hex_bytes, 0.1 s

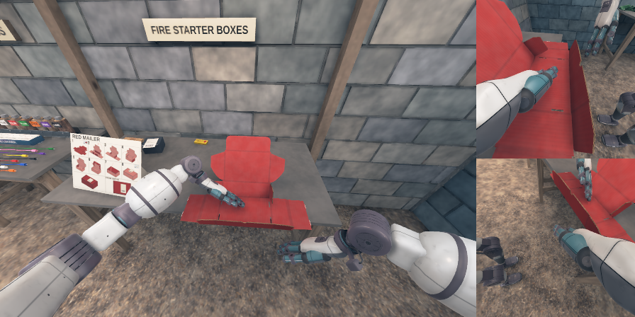R 243 625 166, 2 89 -46, -64 36 68, 36, tips 73 128 92, 38 177 119, 6 190 125. L -96 651 421, -2 86 -52, -94 -19 -27, 36, tips 72 -128 92, 38 -178 120, 7 -190 125. Base. Camera 1455, 0 62 79, 100 0 0

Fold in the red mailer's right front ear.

7AE8177DD800800800B35800800800800800800800800800800800800800800800D33800800800800800800800800800800800800
